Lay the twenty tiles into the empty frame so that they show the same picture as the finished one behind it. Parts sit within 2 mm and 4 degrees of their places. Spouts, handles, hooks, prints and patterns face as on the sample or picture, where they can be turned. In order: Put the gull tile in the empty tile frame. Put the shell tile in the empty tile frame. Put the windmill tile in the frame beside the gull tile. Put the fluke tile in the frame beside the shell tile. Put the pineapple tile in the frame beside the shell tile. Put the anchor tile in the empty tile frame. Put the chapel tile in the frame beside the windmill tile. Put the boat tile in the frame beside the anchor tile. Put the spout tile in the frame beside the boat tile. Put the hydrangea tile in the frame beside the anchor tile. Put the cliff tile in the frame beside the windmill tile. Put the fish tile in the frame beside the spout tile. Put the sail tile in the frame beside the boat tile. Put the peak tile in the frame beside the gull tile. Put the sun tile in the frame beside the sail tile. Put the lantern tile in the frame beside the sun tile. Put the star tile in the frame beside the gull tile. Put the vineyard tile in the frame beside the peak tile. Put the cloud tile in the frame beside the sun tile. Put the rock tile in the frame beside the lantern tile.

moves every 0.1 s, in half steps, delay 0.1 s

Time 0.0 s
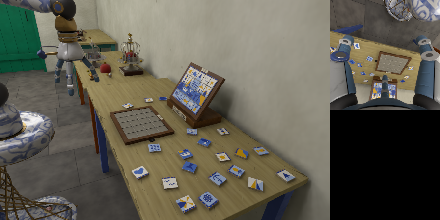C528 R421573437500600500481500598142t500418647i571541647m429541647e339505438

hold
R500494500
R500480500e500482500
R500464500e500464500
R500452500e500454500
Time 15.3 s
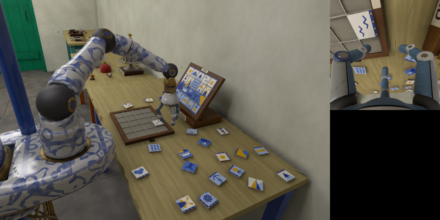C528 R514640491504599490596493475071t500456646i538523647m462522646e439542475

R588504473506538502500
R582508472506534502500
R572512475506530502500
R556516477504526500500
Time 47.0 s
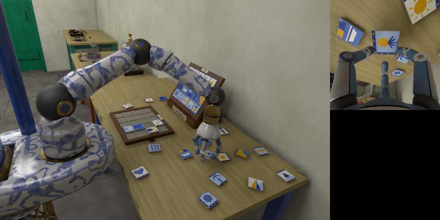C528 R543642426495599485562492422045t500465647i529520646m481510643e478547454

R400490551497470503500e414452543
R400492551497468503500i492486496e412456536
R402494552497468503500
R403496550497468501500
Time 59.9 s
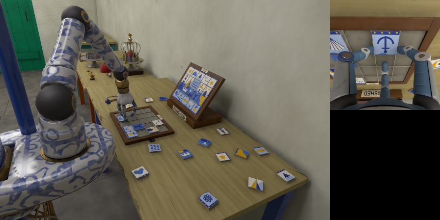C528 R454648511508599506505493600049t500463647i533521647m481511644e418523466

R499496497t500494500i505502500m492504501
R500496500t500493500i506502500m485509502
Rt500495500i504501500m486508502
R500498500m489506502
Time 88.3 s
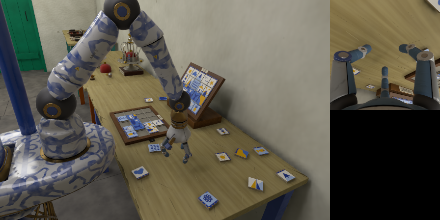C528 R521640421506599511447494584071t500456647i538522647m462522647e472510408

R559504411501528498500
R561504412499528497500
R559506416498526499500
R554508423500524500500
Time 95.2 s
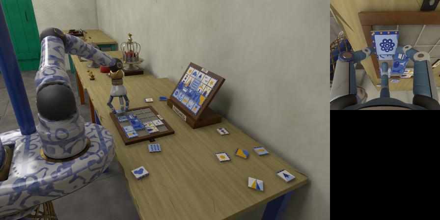C528 R444642513510597479599489494048t500464647i532518647m479511644e390543472

R498516499515498506500
R498518499513498505500
R498514499t500507498i492492497
R499512502t500502499i498497499
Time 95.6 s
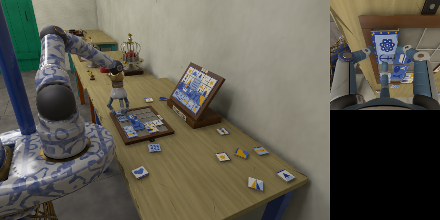C528 R444646514507599487599492494048t500464647i532518647m479511644e391541472

R499508502t500499500i501500500
R500504500t500499500i501500500m499501500
R500502500t500498500i502500500m498501500
Rt500498500i502501500m497502500
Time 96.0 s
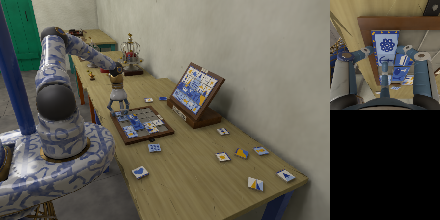C528 R444647514507599486599492494051t500462647i533520647m479512644e392542472

R500498500t500495500i505502500m492504501
R500496500t500493500i505503500m487508502
R500496500t500495500m487508502
Rt500498500i501501500
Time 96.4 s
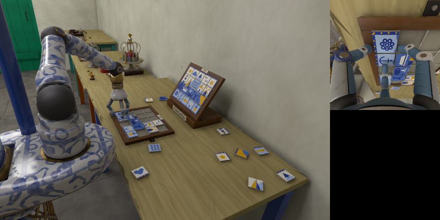C528 R444647514507599487599492494065t500457647i538522647m470517645e392542472

Ri500500499m495503501
hold
hold
R505486498
R515474495
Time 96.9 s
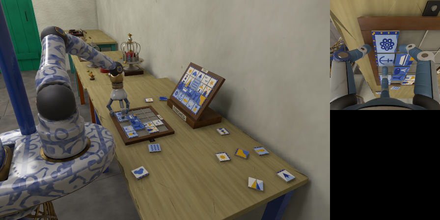C528 R444647514507599487599492494071t500456647i538522646m463521646e392542472

R530470488
R543470485
R550472483
R552478482
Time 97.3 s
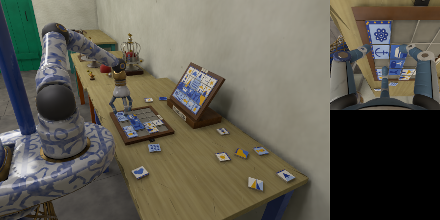C528 R449641512507599487600492494071t500456647i538522646m463521647e395538471

R545484484
R535490488
R523494492e507502503
R512496496
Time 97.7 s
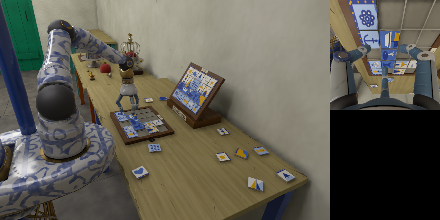C528 R458638509507599487600492494071t500456647i538522646m463521647e400535472

hold
R501500498
hold
R500500500
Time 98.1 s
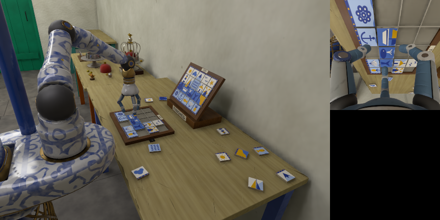C528 R460637508507599487599492494071t500456647i538522646m463521647e400536472

hold
B502501494
B505502483
B508503469
B511504458
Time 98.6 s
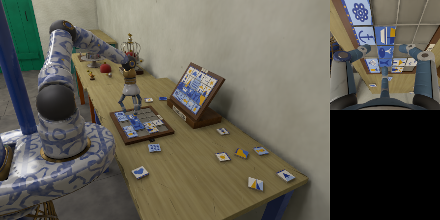C528 R463637508507599487599492492071t500456647i538522646m463521647e402536473

B514505447
B516506438
B518507431
B520508425
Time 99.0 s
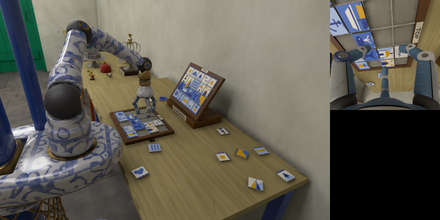C528 R484637502505599486597492477071t500456647i538522646m463521647e418536477

B521508422
B521507421
B521507423
B521507425
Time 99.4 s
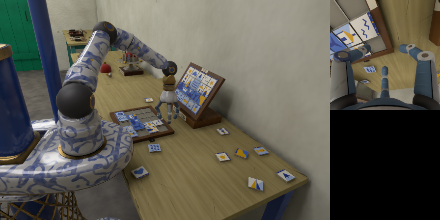C528 R513637489501599485590492456071t500456647i538522646m463521647e444536478

B519507430
B516506437
B514506446
B511505457
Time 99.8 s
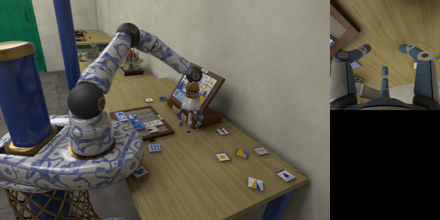C528 R537637470498599485579492439071t500456647i538522646m463521647e467536474

B508503469
B505502482
hold
hold
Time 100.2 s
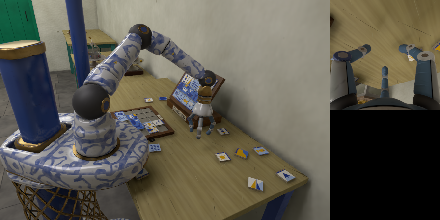C528 R546637460497599485572492431071t500456647i538522646m463521647e477536471

hold
hold
hold
hold
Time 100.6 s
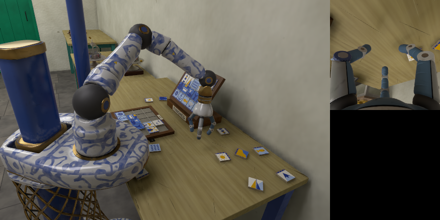C528 R546637460497599485572492431071t500456647i538522646m463521647e477536471

R508500497500508500500
R515500495500518500500
R525500492500530500500
R530500490500540500500
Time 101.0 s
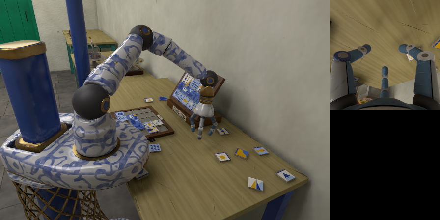C528 R547637460496599485569492428071t500456647i538522646m463521647e479537471

R538502487500548500500
R542504488502552499500
R544504485502554499500
R544502485502552499500e542534488
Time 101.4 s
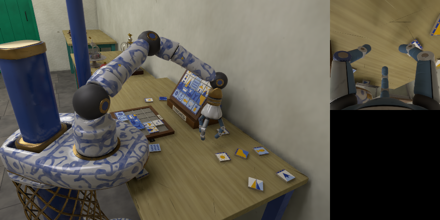C528 R555638457491599487540492409071t500456647i538522646m463521647e487542469

R544502485500552500500
R542504488500552500500
R542504486501554497500
R542502486501554497500
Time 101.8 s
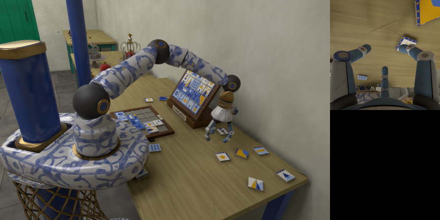C528 R564639454487599492502492400071t500456647i538522646m463521647e496549466

R542504486502554499500
R542504486502552499500
R540506487500552500500
R542504486499554498500e531526473
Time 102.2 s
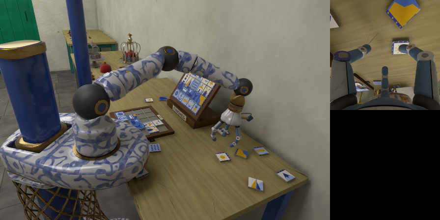C528 R572639452485599497468492406071t500456647i538522646m463521647e505554460

R542506488501554497500e531528473
R540508488501552497500
R536508488500548500500
R532508489500544500500
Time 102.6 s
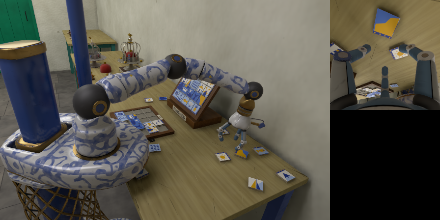C528 R582641449486599503431493428071t500456647i538522646m463521647e512560453

R525510492501536497500
R519510494501526497500
R509508497500516500500
R504506499500508500500
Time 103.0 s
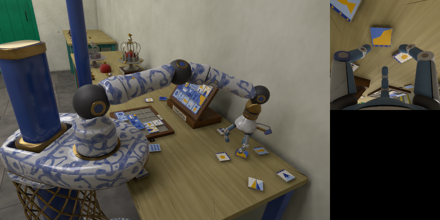C528 R587643448488599507415493448071t500456647i538522646m463521647e516563448

hold
R501500502
hold
hold
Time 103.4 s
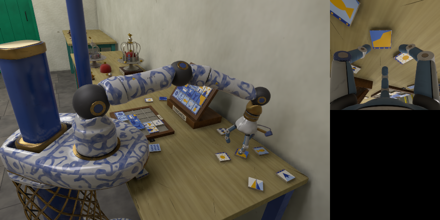C528 R588644447488599507412493452071t500456647i538522646m463521647e516564448

hold
R497508505
R495518510
R496526512
R495528510500498500500
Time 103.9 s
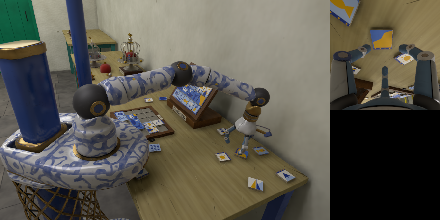C528 R588646448488599507412493452071t500456647i538522646m463521647e516565448

R496528508
R497522505t500503500i498499500m502499500
R501514502t500508500i493496500m507496500
R500508500t500512500i490494500m510494500
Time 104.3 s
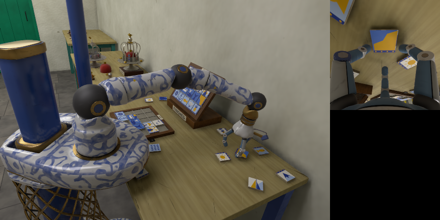C528 R587651450488599507413493451071t500456647i538522646m463521647e516568449

R499504498t500512500i490494500m510494500
Rt500501500i499499500m501500500
Rt500503498i496496498m502499498
Rt500506497i492493497m505497497
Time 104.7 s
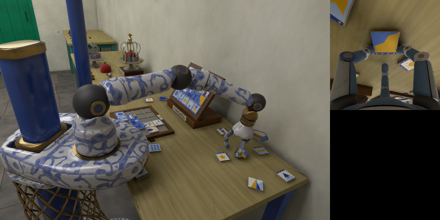C528 R587652450488599507413493451054t500464647i532520647m472516647e516568449

Rt500507498i491492497m507496497
Rt500510498i489491497m507496498
Ri490491497m505497499
Ri491490497e501492496
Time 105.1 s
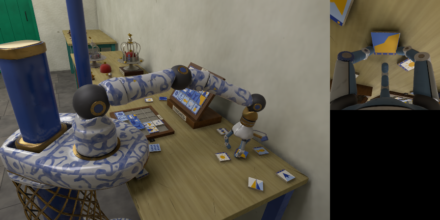C528 R587652450488599507413493451049t500464646i530520646m478513644e516568449

Ri492489497e506478485
Re511468475
R498502501e511466471
Ri493488497e513470468
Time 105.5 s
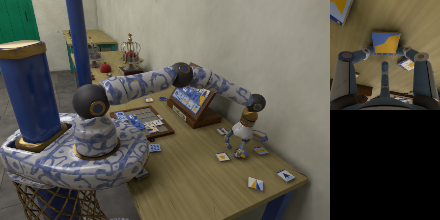C528 R587652450488599507413493452046t500465646i529520646m481511643e517564446

R498500501e509476472
R490486501501494502500e503472484
R479472505501486502500
R460466507501472502500
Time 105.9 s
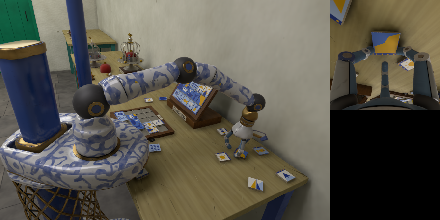C528 R586651450488599507414493450046t500464646i529520646m481511643e519558441

R444466510501460504500
R430470513502452506500i493487497
R423474515500446506500
R419480517499444504500
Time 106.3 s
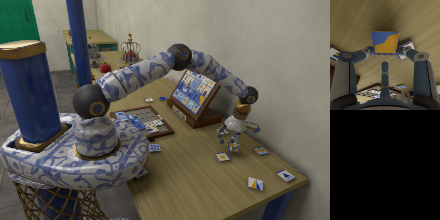C528 R576645452485599505430493429046t500464646i530519646m481511643e513546445

R419484517499444504500
R418486515498444507500
R418486515498444507500
R419488517498444507500
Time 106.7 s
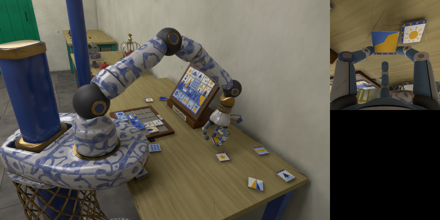C528 R558641456481598497464490407046t500464647i531519646m481511643e503534449

R419490517497444505500
R419492517497444505500
R419492517497444505500
R419494517497444505500
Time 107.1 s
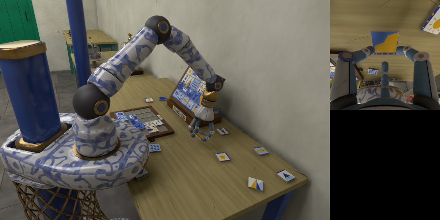C528 R541640459481597488505489401047t500464647i531519646m481511643e493526452

R417494517495444504500e444472515
R418496515495446504500e442474515
R417496515495446504500
R418496515495444504500
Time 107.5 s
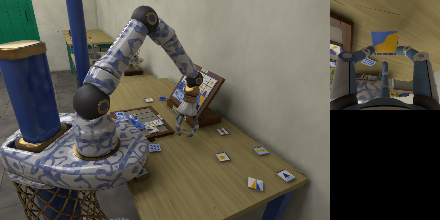C528 R524639462486597478545487412047t500464647i531519646m481511643e481519455

R418498515497444503500
R419500517496446501500
R417500515494446502500
R417500515494444502500
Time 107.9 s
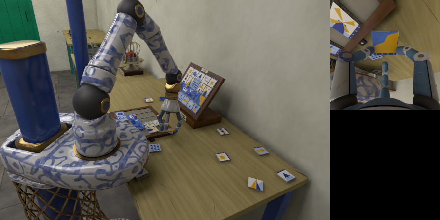C528 R507638465495596471576485437047t500464647i531519646m481511643e469514456

R418502515496444501500
R425504515496450499500
R432506512496456499500
R446508510496464501500
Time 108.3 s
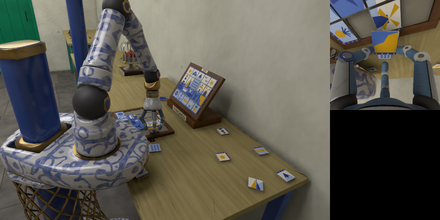C528 R490639468507594468595483473047t500464647i531519646m481511643e457511456

R460508507498472501500
R476508504500484500500
R488506502500492500500
R496502499
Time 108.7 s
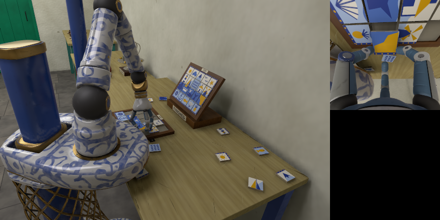C528 R481641470515594469598483494047t500464647i531519646m481511643e450511457

R498500501
hold
hold
hold
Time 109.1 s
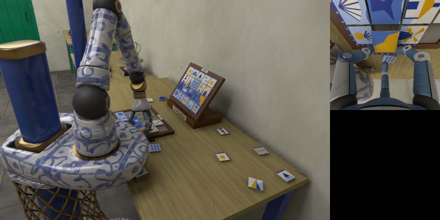C528 R480641470515594469598483495047t500464647i531519646m481511643e450511458

R503506501507498502500
R501514504514498504500
R501516502511498502500
R500514500t500507498i493492497
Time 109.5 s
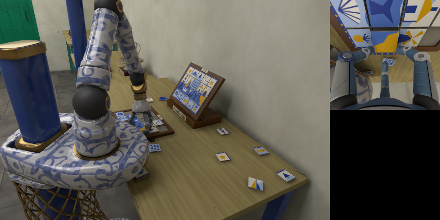C528 R481643471513596474599485495047t500464647i531519647m481511643e451511457

R500510500t500502499i498497499
R501508502t500499500i501500500
Rt500499500i501500500m499501500
R498502501t500498500i501501500m498501500
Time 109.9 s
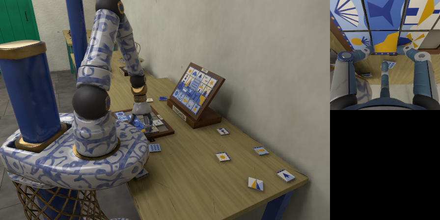C528 R481646471514596475599485495049t500463646i532520647m481511643e452512458

Rt500498500i502501500m497502500
R500498500t500494500i505502500m492504501
Rt500490500i507503500m486508502
R500498500t500492500i504501500m486508503
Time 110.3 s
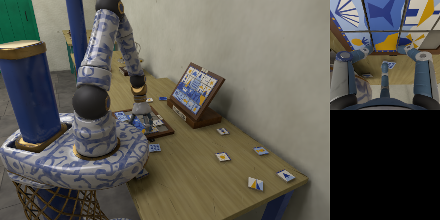C528 R480646471514596475599485495057t500459646i535521647m476514644e452512458

Rt500498500m490506502
Rm494503501
Rm497502501
Rt500501500
R502496499t500498500i503502500m496502500
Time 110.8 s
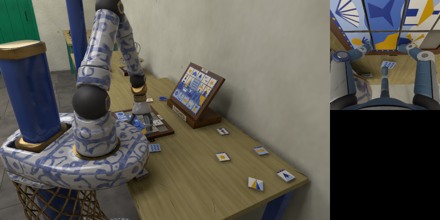C528 R480645471514596475599485495072t500455646i538522647m463521646e452512458

R511488496501502502500t500492500i507504500m492505500
R527478493501504502500t500487500i512507500m488507500
R552476487503506501500t500483500i515509500m485509500
R574478481505510503500t500482500i516509500m484509500
